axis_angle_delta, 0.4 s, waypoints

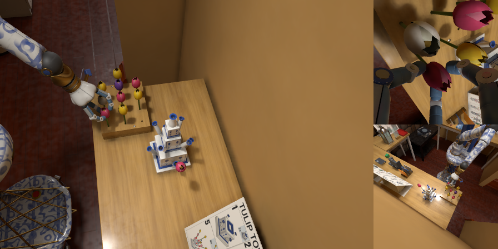R 525 143 918, 47 -18 -87, 60 -66 46, 33, tips 0 -24 146, 21 12 147, -21 12 147. Base. Camera 619 -452 1794, 19 48 -86, 97 -22 9

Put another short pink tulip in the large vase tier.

position: 0.0 -0.1 1.7; gripper: 1.6; thumb: 0.0 0.3 -0.2; index: -0.6 -0.3 -0.3; middle: 0.6 -0.4 -0.3
